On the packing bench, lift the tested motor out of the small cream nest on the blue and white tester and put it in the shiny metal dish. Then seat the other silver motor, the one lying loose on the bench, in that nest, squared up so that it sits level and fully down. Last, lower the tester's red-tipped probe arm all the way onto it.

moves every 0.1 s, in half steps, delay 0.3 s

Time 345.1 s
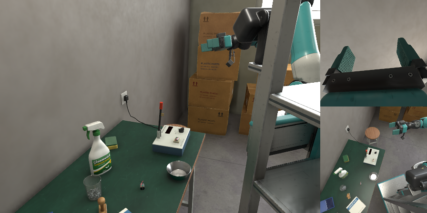C522 R553535520401510490506470405094e630490482

hold
R500506500
R500520500e500518502
R500536500e500536500
R500544500e500546498
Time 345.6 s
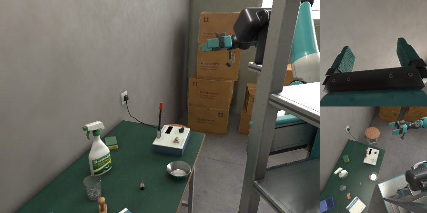C522 R553535520401510490506470405094e630490482

R500540500e501544496
R500528500e501532496
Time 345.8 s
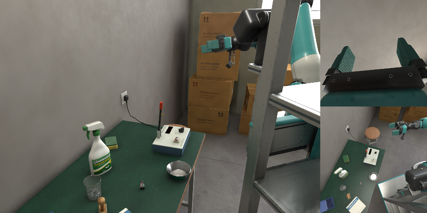C522 R553538520401510490506470405094e630491482

hold
hold
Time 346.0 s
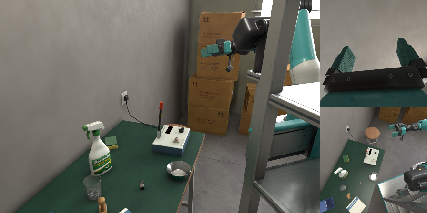C522 R553543520401510490506470405094e630496482

hold
hold
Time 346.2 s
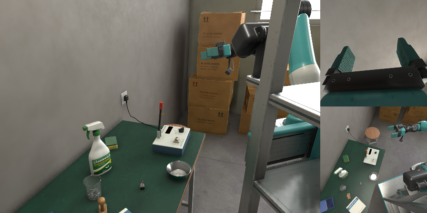C522 R553545520401510490506470405094e630500482

hold
R495516497508500490500
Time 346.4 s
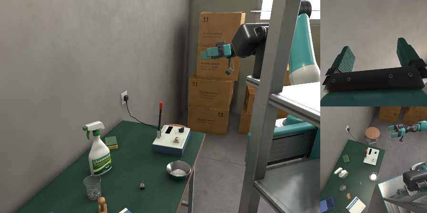C522 R553545520401510490506470405094e630500482

R491532496519500478497
R485546493528498465500
R484556490534496458497
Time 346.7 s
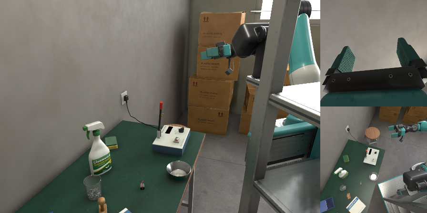C522 R553545520401510490506470405094e630500482

R480566487539494453500
R480572487539490453496
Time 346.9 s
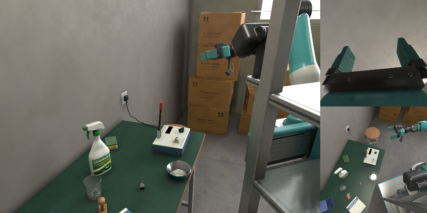C522 R552548519402518491504476403092e630499480

R475582484539482455500
R471592483538474459497
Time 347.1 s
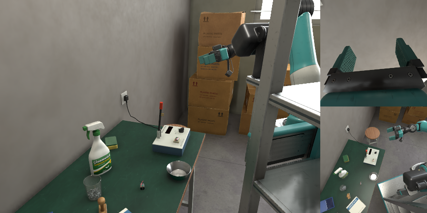C522 R551554518406532493503486401089e628498476

R467600480533464471500
R464600476524458483496
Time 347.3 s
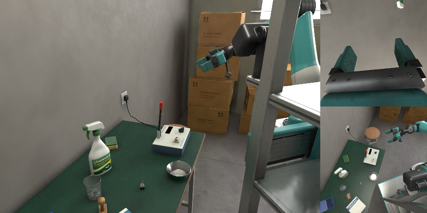C522 R548561517413548496505500400085e627497472

R463600473515454495500
R461600471508450502496
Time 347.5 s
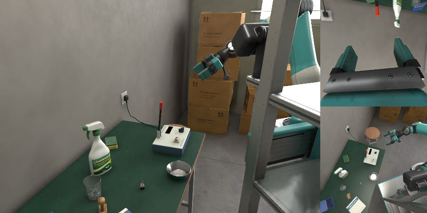C522 R545571515421561496515512402082e623497472

R465596474501450504500
R467592474497450503500
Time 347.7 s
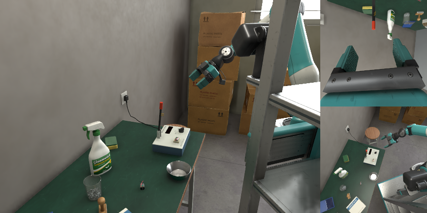C522 R542581513426567490530520407078e618500477

R471586475496450499500
R474580478495452493495
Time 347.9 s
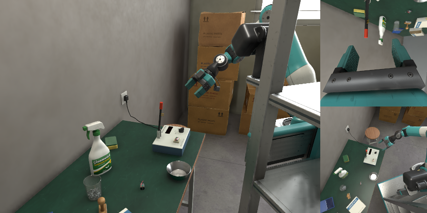C522 R538591510429567480546523414074e612505485

R478572479495456487500
R482568482494458482500
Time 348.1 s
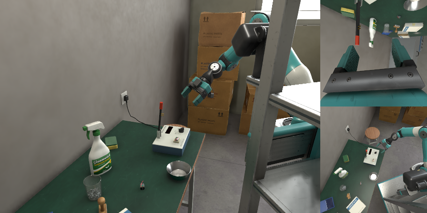C522 R534600507433566467560523423074e606513493

R484560482492460480500
R485554484492462480497
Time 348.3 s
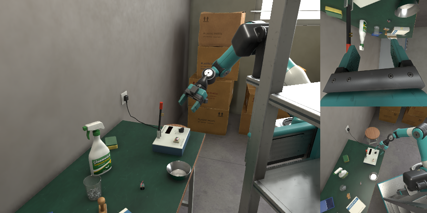C522 R532609505441567455573520435069e599521499

R489544487494470482500
R494532490495478487500
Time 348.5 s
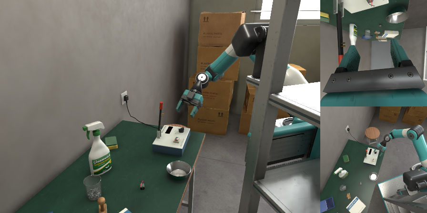C522 R530616503453569446583514446069e594529503

R497516495497488493500
hold
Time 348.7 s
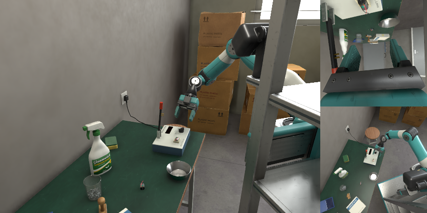C522 R528622501466571438591507458066e588537505

hold
hold
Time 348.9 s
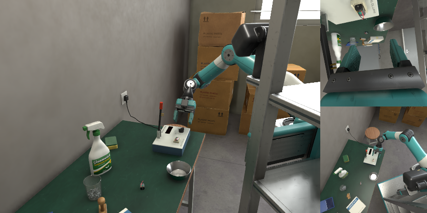C522 R527625500475571434594501466066e585543506

hold
R485514493498500500484
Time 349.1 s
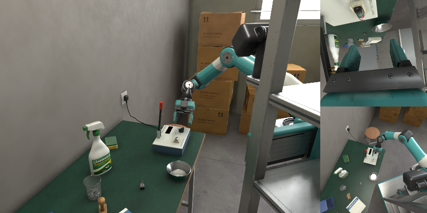C522 R527626500477571433595500468066e584545506

R472532486498500500470
R465550482500502500500
R469554485
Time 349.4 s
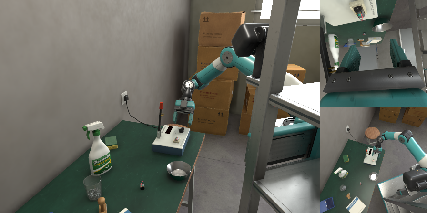C522 R527626500477571433595500468065e584545506

R477552491
R489542495
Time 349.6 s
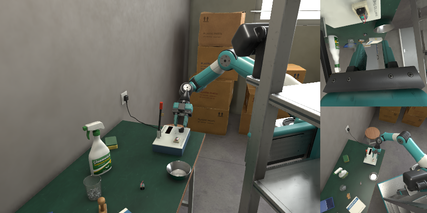C522 R524630498478570433595499468036e582548506

R496522499
hold
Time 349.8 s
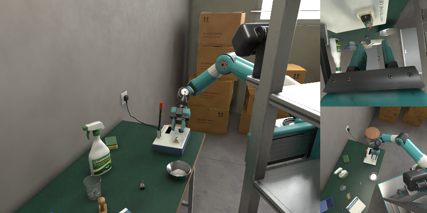C522 R521636497477571433595500467036e579553506

hold
R502500500
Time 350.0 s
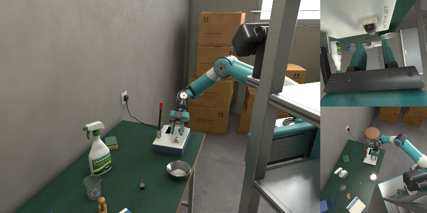C522 R520640497477571433594500467036e578557506

R502502500500500500496
R502514500
R502524498
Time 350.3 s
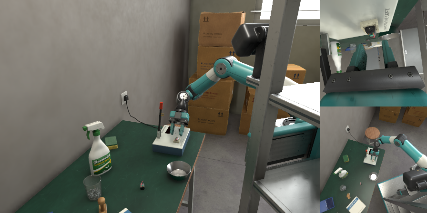C522 R520640497477571433594500467036e578557506

R502526498
R500520498
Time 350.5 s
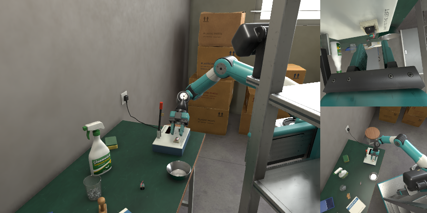C522 R520640497477571433594500467032e578557506

R500514500
R500504500500498500500
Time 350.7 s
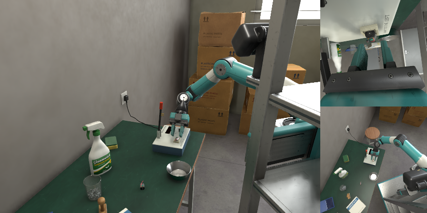C522 R520643497477571433594500467032e577559506

hold
R500500500500500500481
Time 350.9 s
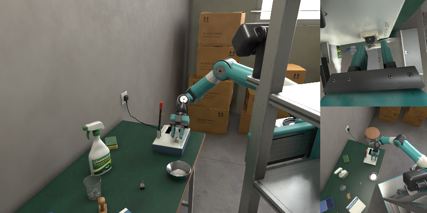C522 R520645496477571433594500467032e577560507

R500500500
hold
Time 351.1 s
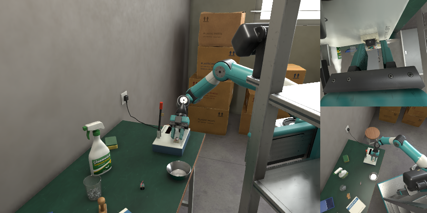C522 R520646496477571433595500468032e577561507

hold
hold
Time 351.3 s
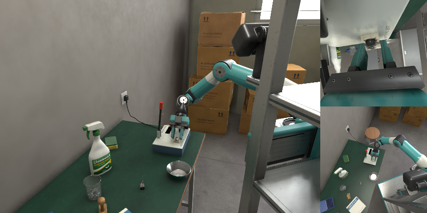C522 R520646496477571433595500468032e577561507

R500500500500500500494
hold
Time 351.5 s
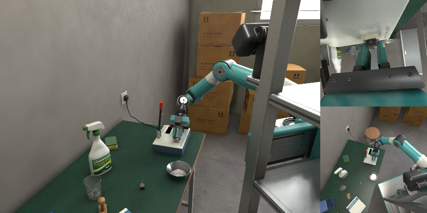C522 R520646496477571433595500468017e577561507

hold
R500484500
R499470496
R499462475500498500500
R499470449500496500500
R497482421500492500500
